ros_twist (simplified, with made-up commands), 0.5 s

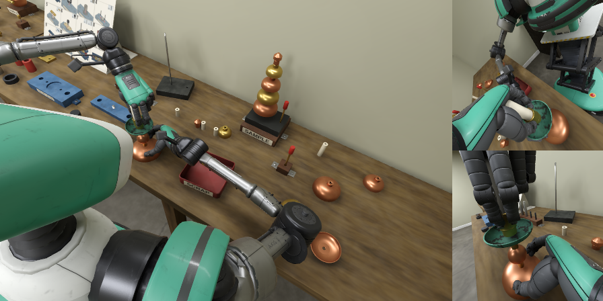R 459 109 34, -18 73 -66, 93 34 12, 59, tips 18 9 124, 24 82 125, 9 84 125, -10 41 62, -21 40 56. L 456 122 154, -1 2 -100, 52 86 1, 21, tips 15 -28 124, 24 -64 125, 6 -63 125, -10 -40 58, -21 -40 53. Base. Camera -11 -249 717, 61 12 -79, 27 -96 6

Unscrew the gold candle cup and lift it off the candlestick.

right_twist: {linear: {x: 0.000, y: 0.000, z: 0.000}, angular: {x: 0.00, y: 0.00, z: 0.00}}
right_gripper: {position: 0.054}
right_thumb: {thumb_x: 0.000, thumb_y: 0.000, thumb_z: 0.000}
right_index: {index_x: 0.000, index_y: 0.000, index_z: 0.000}
right_middle: {middle_x: 0.000, middle_y: 0.000, middle_z: 0.000}
right_ring: {ring_x: 0.000, ring_y: 0.000, ring_z: 0.000}
right_little: {little_x: 0.000, little_y: 0.000, little_z: 0.000}
left_twist: {linear: {x: 0.001, y: -0.002, z: 0.002}, angular: {x: 0.00, y: -0.02, z: 1.90}}
left_gripper: {position: 0.006}
left_thumb: {thumb_x: 0.000, thumb_y: 0.000, thumb_z: 0.000}
left_index: {index_x: 0.000, index_y: 0.000, index_z: 0.000}
left_middle: {middle_x: 0.000, middle_y: -0.002, middle_z: 0.002}
left_ring: {ring_x: 0.000, ring_y: -0.004, ring_z: -0.003}
left_little: {little_x: -0.001, little_y: -0.003, little_z: -0.003}
cmd_vel: {linear: {x: 0.000, y: 0.000}, angular: {z: 0.000}}
